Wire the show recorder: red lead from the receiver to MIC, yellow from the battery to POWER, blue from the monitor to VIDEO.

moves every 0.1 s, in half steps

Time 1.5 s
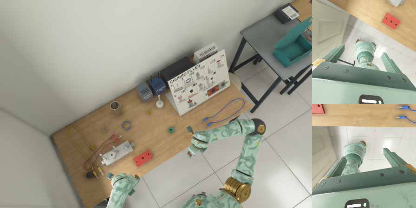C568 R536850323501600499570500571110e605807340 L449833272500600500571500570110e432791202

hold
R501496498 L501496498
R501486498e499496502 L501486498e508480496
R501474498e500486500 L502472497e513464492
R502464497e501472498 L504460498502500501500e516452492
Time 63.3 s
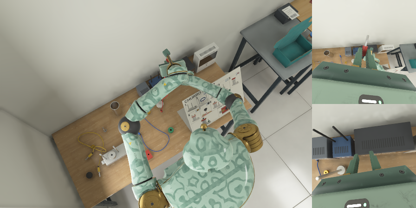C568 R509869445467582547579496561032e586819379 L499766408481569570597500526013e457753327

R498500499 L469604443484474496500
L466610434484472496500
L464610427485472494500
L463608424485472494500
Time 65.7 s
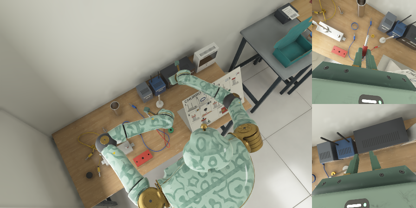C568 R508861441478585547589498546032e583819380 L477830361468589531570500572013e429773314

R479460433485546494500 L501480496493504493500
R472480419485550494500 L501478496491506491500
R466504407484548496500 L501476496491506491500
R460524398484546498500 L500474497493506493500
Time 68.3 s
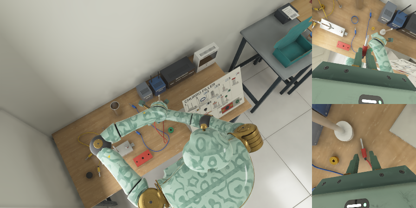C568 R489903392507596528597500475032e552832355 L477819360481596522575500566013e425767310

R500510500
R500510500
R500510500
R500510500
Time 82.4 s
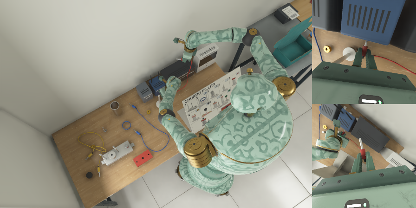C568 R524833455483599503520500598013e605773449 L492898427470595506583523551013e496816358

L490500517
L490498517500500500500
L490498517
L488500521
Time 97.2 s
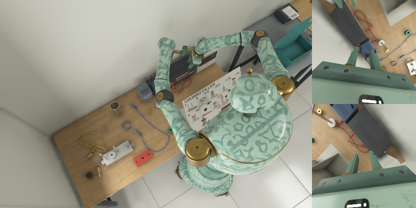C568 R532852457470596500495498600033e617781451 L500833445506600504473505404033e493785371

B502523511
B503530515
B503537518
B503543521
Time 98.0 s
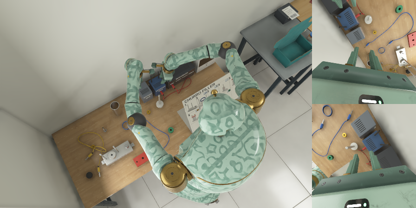C568 R485852429471596497483498598033e575781435 L455833413505600505485506401033e461785341

B505566532
B504567533
B505569534
B505568534
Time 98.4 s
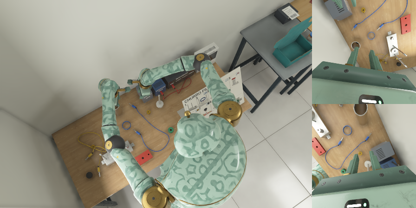C568 R452852404471596494473498596033e541781419 L424833385505600505495506400033e437785315

B505568533
B504566532
L503498500 B504564531
B504560530
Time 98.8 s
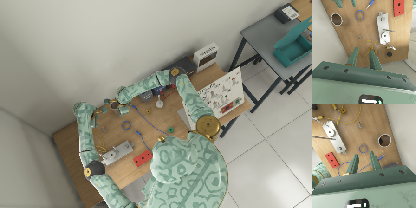C568 R423852376472596491464498593033e510781399 L397833356504600506504506400033e416785286

B505556528
B504550525
B504544522
B503538518
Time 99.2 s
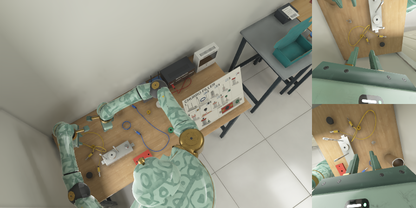C568 R403852354473596490458498591033e487781383 L378833332504600506511506401033e402785263

B503532515
B502524512
B501516508
B501508504
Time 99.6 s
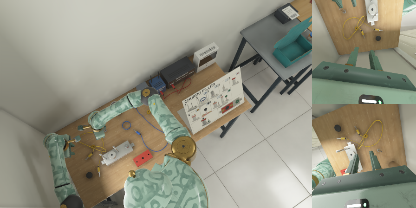C568 R395852344473596489455498589033e476781373 L371833320504600506514506401033e395785250

hold
hold
hold
hold
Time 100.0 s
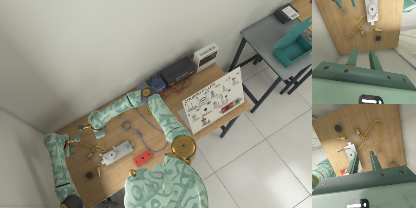C568 R395852344473596489455498589033e476781373 L371833321504600506514506401033e395785250

hold
hold
hold
R500504500e500510500 L500504500
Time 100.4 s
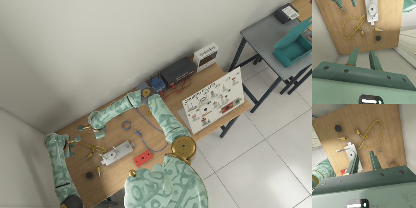C568 R395852344473596489455498589033e476781373 L371833321504600506514506401033e395785250

R501518498e504536501 L501518498e503528502
R501536498e506560502 L501534498e503548502
R500548500e504570501 L502548501e502558504
R500552500e502568501 L500552500e500558503
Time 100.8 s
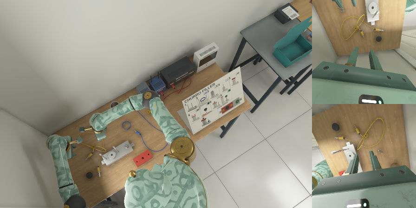C568 R395860344473596489455498589033e476791373 L371841321504600506514506401033e395794250

R500540500500500500500e502556501 L500542500e499550502
R501534498e500548503 L501536498e496544502
R501534498e500548503 L503534500e494544501
R501536498e500550503 L501536498e494546501
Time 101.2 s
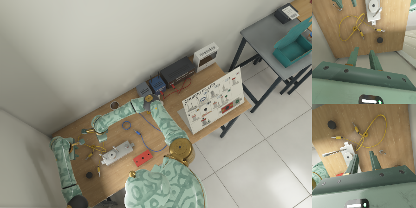C568 R395868344473596489455498589033e477802373 L371849321504600506514506401033e395804250

R500534500e500550503 L500534500e494544501
R501532498e502548504 L500532500e493544500
R501522498e501544506 L501520498e490540500
Re502526504
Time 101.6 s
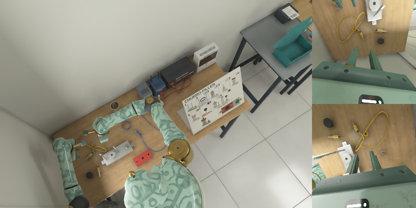C568 R395874344473596489455498589033e477812374 L371855321504600506514506401033e393813250

hold
hold
hold
hold
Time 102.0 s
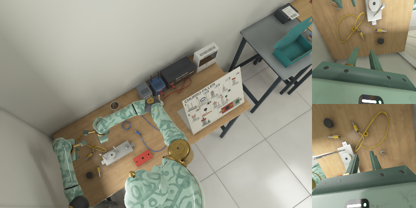C568 R395874344473596489455498589033e477813374 L371855321504600506514506401033e393814250

R500498497498504506500 L500504500500488500500
R502494494495508514500 L502506501501476498500
R507486490490514520500 L502514501500464497500
R513480485489516526500 L500524503500456497500
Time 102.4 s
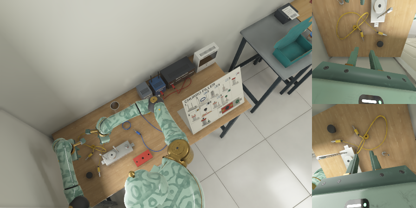C568 R396872343462592487462498592033e482814376 L371857321504600507533505406033e393814250

R518472481489518529500 L499534504501450496500
R521468478489518529500 L498540503502450497500
R525462476491518530500 L498542503502450497500
R526460474492518531500 L498546506502450497500
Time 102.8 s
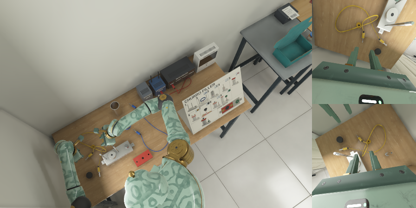C568 R400865338442580487475498597033e494816380 L370866322504600509565504424033e394818250

R529458474493518530500 L498548506504450498500
R530458472493518530500 L498552506504450498500
R529458474495516528500 L496548505504454498500
R526462477497514525500 L498544506504460498500
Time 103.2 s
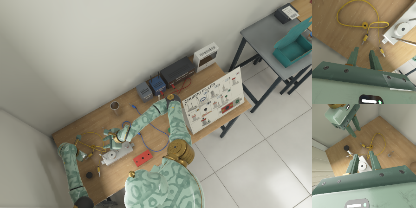C568 R406856333425566492488498599033e504819381 L370876324502599512587504451033e396822250

R522472484499510519500 L498532503503472500500
R514482488498508513500 L498522503500482500500
R506490495 L499510502500490500500
L500502500
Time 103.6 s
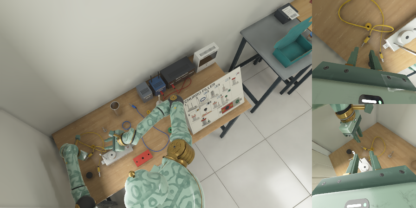C568 R409852331420560495493499600033e508821380 L369880324501599513593504462033e398823251

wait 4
R501500498
L501498498
hold
hold
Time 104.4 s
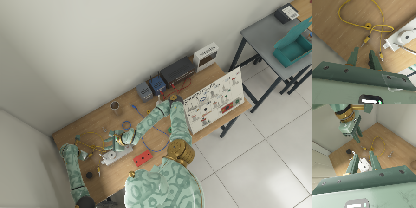C568 R409852331420560495492499600033e508821380 L369880324501599513592504462033e398824250

hold
B501500500
B505497501
B511494502
B516491502
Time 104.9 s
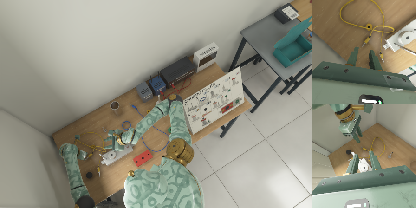C568 R408852333420560495492498600033e506821382 L368880325501599513593504462033e396824252

B520489502
B523488503
B524487504
B523487504
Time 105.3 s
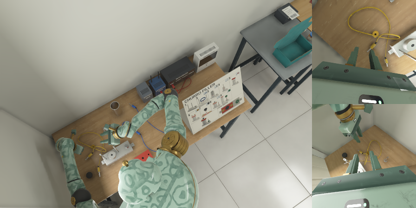C568 R401852341420560494491499600033e500821391 L362880334501599513593504463033e391824260

B521488503
B518490502
B514493502
R501498498502500501500 B508496501
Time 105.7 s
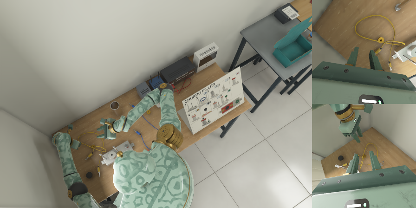C568 R396852348421560493491499600033e494821399 L357880340501599513593504464033e386824266

hold
L502498497
hold
hold
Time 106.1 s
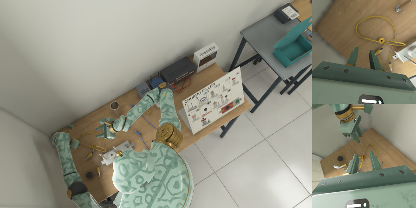C568 R396852348420560494490498600033e494821399 L356880340501599513593504464033e386824267

hold
R501498496499490502500 L500498500500488500500
R501496491500480503500 L501498498500474500500
R503494485500470503500 L501500498501460498500
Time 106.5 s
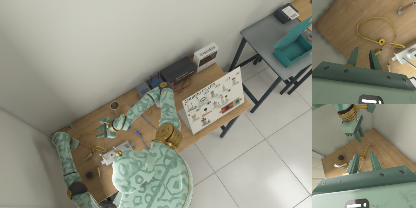C568 R396852348420559488484498599033e495820400 L356880341500599513596504472033e386824267

R505492479498464503500 L502502497503450500500
R507488473498462503500 L502502497502446501500
R508486469498462503500 L505504496500444500500
R506484467498466503500 L508504496501444498500
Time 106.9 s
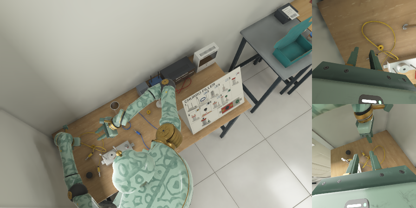C568 R397850343425557467459498591033e497814402 L357881340495599513599504510033e386827265

R506484467498468503500 L508504496503446500500
R509484467498468503500 L507504493502446501500
R509484467498470503500 L509506491502444501500
R509484467499474502500 L510506493503444500500
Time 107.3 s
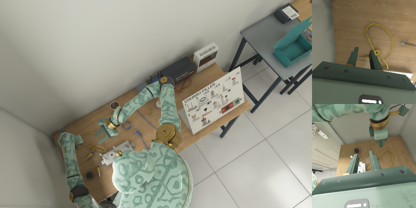C568 R398847336433555450440499580033e495810403 L358882339490599512588503548033e387830264

R509484467499474502500 L510508493503444500500
R508484469499474502500 L510508493502446501500
R509484470499476502500 L513508492502446501500
R510484473499478502500 L514510491502446501500
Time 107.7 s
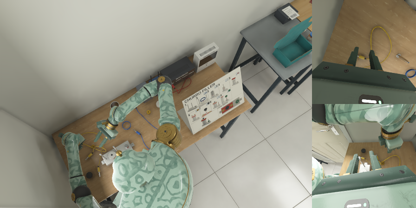C568 R400844330442553439427498568033e492808403 L360883337486599508562502579033e389833263

R510486473497480500500 L514512491502444501500e507508500
R507488473497482500500 L514510491502444501500
R506488475499482502500 L515510489502446501500
R508486476499482502500 L515512489502444501500
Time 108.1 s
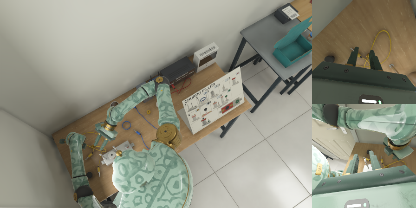C568 R402841324450552431418498557033e489809402 L363886335483599503526502597033e391835263

R508486476497484500500 L515514489502444501500
R508488479497486500500 L517516487502446501500
R508490479499486502500 L518516488502446501500
R507490480499486502500e484496498 L518516488500444503500
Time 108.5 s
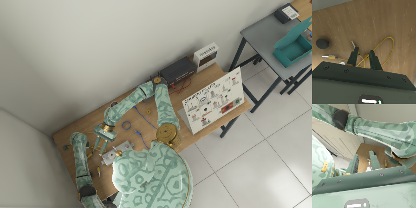C568 R403839320458551425412499548033e486810402 L367889333483598497486501599033e394838264

R507488480497486500500 L519518487499444502500
R506488482499488502500 L519522487500446500500
R506492482500490500500 L521524488500446503500
R503492485500490500500 L519528487500450503500
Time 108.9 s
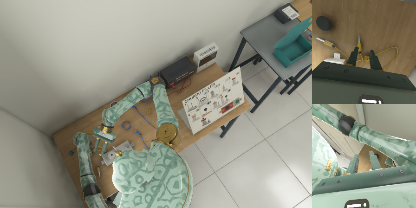C568 R404837316464550421408498540033e482809401 L371894331485598490448501585033e399841266

R504492488498492499500 L518530488500456503500
R503494490500494500500 L513530492500468500500e508502503
L508528496500480500500
L502516497
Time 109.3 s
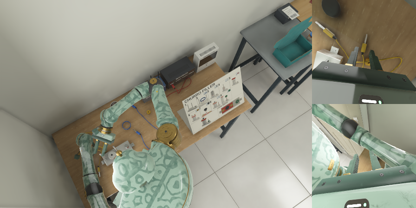C568 R405836314468550419407499536033e480809401 L373900329487598486429500570033e401842267

hold
L501498498500500500500
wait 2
L500500500
L498504499504500498500
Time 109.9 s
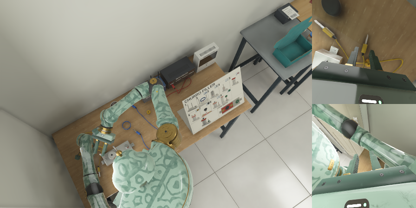C568 R405836314468550419407499536033e480809401 L374901329487598486428500569033e401842267

L498508499507500493500
L498510496509500491500
L498508496509500491500
L498508496509500491500
